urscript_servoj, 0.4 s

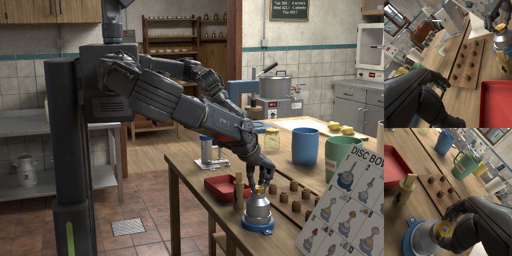R joints 84 76 -112 117 63 -32 20, 452 -277 117, -2 -1 -100, 84 54 -2, 25, tips 9 21 104, 21 57 105, 6 60 105, -8 34 49, -18 34 44. L joints 79 38 -91 126 45 -70 65, 445 25 202, 0 0 -100, -87 50 0, 60, tips 13 -3 104, 20 -76 105, 6 -75 105, -9 -34 55, -18 -32 50. Torso joints 840. Base. Camera 157 -1349 546, 10 97 -23, 99 -11 -2
servoj([1.4643, 1.3285, -1.9464, 2.0378, 1.0967, -0.5499, 0.3526]) # right
rq_move(177) # right
set_thumb([0.009, 0.021, 0.104]) # right
set_index([0.021, 0.057, 0.105]) # right
set_middle([0.006, 0.060, 0.105]) # right
set_ring([-0.008, 0.034, 0.049]) # right
set_little([-0.018, 0.034, 0.044]) # right
servoj([1.3840, 0.6572, -1.5909, 2.1909, 0.7934, -1.2289, 1.1267]) # left
rq_move(64) # left
set_thumb([0.013, -0.003, 0.104]) # left
set_index([0.020, -0.076, 0.105]) # left
set_middle([0.006, -0.075, 0.105]) # left
set_ring([-0.009, -0.034, 0.055]) # left
set_little([-0.018, -0.032, 0.050]) # left
set_torso([0.840])
set_base([0.000, 0.000, 0.0000])

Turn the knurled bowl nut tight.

servoj([1.3578, 1.3356, -1.8457, 2.0991, 0.7984, -0.6511, 0.7713]) # right
rq_move(224) # right
set_thumb([0.019, 0.055, 0.090]) # right
set_index([0.018, 0.040, 0.099]) # right
set_middle([0.004, 0.040, 0.098]) # right
set_ring([-0.009, 0.035, 0.047]) # right
set_little([-0.018, 0.035, 0.043]) # right
servoj([1.3839, 0.6557, -1.5914, 2.1906, 0.7923, -1.2298, 1.1277]) # left
set_thumb([0.013, -0.003, 0.105]) # left
set_base([0.000, 0.000, 0.0002])
